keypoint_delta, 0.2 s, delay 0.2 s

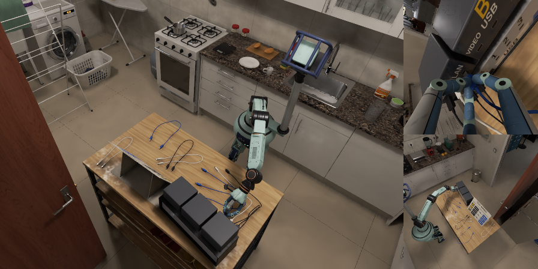R 224 1415 772, -55 64 -54, 44 77 46, 6, tips 0 -7 142, 12 5 145, -13 3 145. Base. Camera 1574, 4 72 69, 100 -6 0

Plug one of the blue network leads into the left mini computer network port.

R496501502507503497501494491t500503498i482494490m519496490 B500500500
